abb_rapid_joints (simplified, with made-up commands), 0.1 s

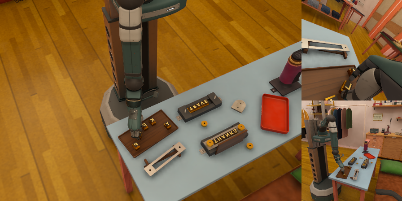R joints 26 64 112 -33 11, 521 -198 757, 7 10 -99, 82 -57 0, 16, tips 15 26 125, 15 68 125, 7 44 74. Torso joints 712. Camera 1160 -403 1894, -55 22 -80, 39 92 -1
MoveAbsJ [25.7,63.6,112.2,-33.2,11.3], v10, fine, tool0;
g_MoveTo 15.5;
Set_thumb [14.8,25.5,124.7];
Set_index [14.8,68.2,125.4];
Set_middle [6.6,44.0,73.6];
Set_torso [712.2];

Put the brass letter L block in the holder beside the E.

MoveAbsJ [25.7,63.8,112.1,-33.4,11.2], v10, fine, tool0;
g_MoveTo 10.2;
Set_thumb [14.8,31.5,124.7];
Set_index [14.8,63.2,125.4];
Set_middle [6.5,44.3,72.9];
